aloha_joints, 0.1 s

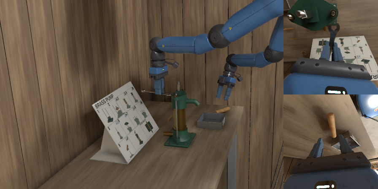R joints 41 15 67 22 -86 -99, 459 -438 883, 21 31 -92, -82 57 0, 51. L joints -17 51 37 0 -88 3, 677 36 1041, 0 0 -100, 24 97 0, 13. Torso joints 845. Base. Camera 126 1576 1497, 37 -89 -27, -93 -37 -6
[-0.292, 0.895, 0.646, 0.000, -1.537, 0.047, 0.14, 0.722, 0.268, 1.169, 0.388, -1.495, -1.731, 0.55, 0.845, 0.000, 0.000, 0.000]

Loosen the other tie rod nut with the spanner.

[-0.293, 0.867, 0.691, 0.003, -1.556, 0.046, 0.00, 0.722, 0.269, 1.168, 0.388, -1.494, -1.731, 0.55, 0.845, 0.000, 0.000, 0.000]
